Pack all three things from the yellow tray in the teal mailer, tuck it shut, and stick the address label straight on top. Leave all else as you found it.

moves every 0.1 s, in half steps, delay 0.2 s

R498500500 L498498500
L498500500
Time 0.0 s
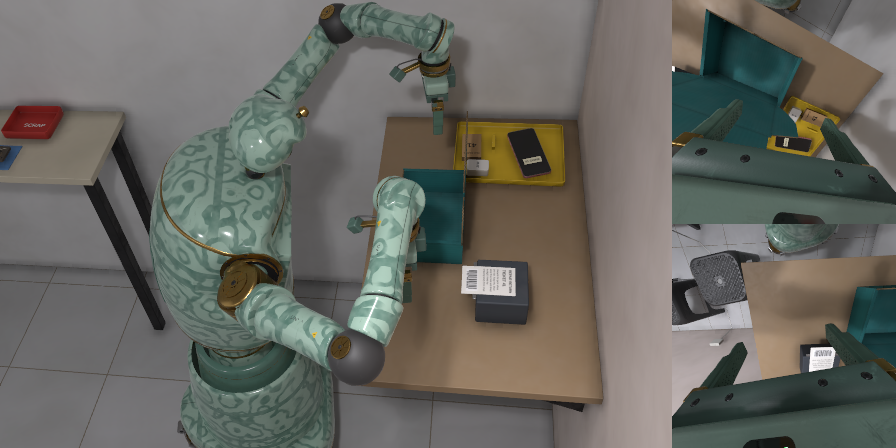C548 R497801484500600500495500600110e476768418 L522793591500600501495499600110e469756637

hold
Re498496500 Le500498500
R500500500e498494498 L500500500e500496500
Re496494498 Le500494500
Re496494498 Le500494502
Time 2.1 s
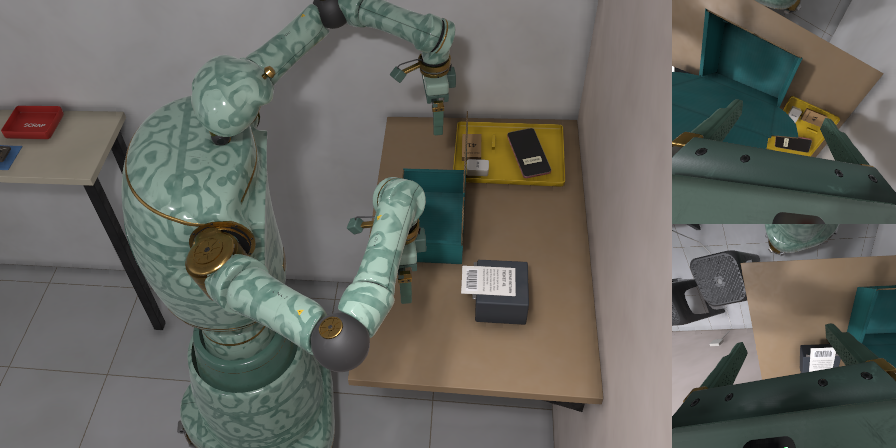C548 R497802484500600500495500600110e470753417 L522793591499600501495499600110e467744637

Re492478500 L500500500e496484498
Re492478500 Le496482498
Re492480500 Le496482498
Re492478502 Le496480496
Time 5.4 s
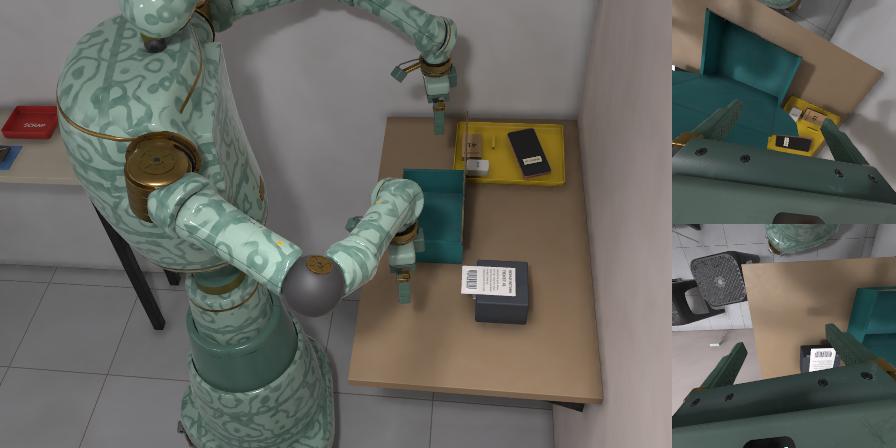C548 R497802484500600500495500600110e463726423 L522793591499600501495499600110e463720629

L485508481494510498500e492520508
L478512473490518499500e487536513
R498498500 L472512468488522497500e481546517
L470508464488526493500e475552519
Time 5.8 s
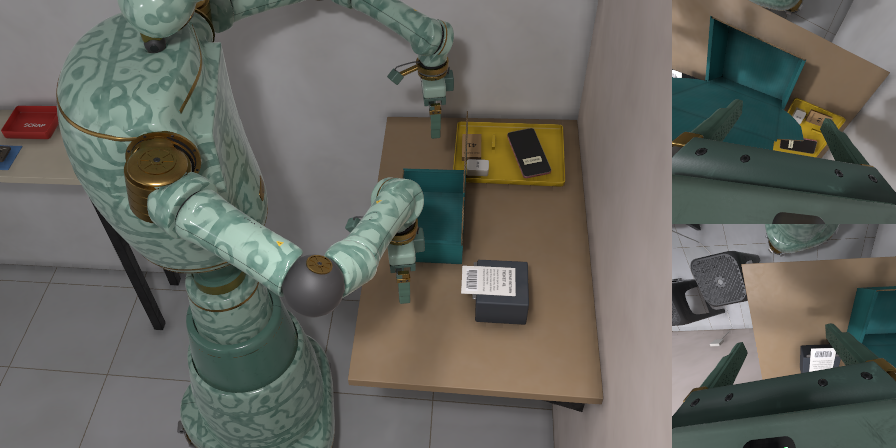C548 R497801484500600500495500600110e463726423 L519795587500600497503503600110e462724631

L470502466487528489500e467558524
L473494476485528483500e460562528
L477484487487526477500e450564531
L482474505490522472500e444560531
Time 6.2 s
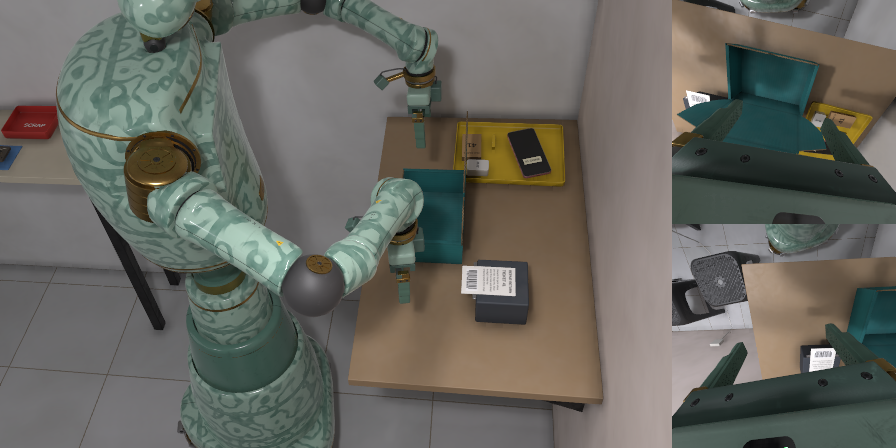C548 R497801484500600500495500600110e463726423 L513795580506599487523512597110e455736636

L487464523496518468500e438558532
L492458542502514464500e432552534
L493450558508510461500e428544534
L492446573512504461500e428536532
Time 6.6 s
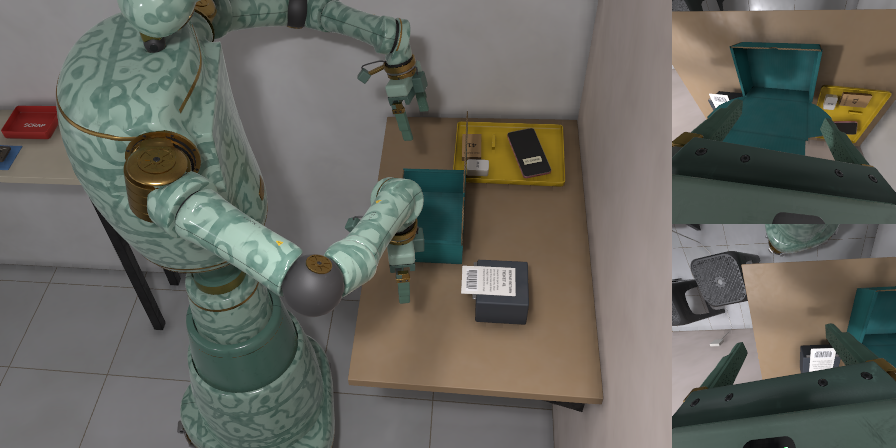C548 R497801484500600500495500600110e463726423 L510788584526595481539508592110e443748642

L490444579516500463500e431528528
L488442579520498465500e437520526
L488446573522498471500e445512521
L486450567521496475500e453508517
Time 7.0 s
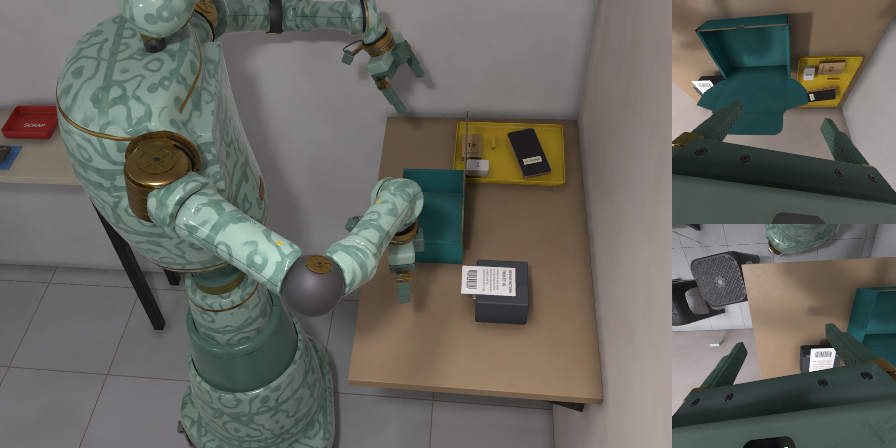C548 R497801484500600500495500600110e463726423 L508777600550586490540487591110e428754649

L487458553517496481500e463506512
L488470537513498485500e474504507
L493482520510498491500e486500505
L496492508e496500502
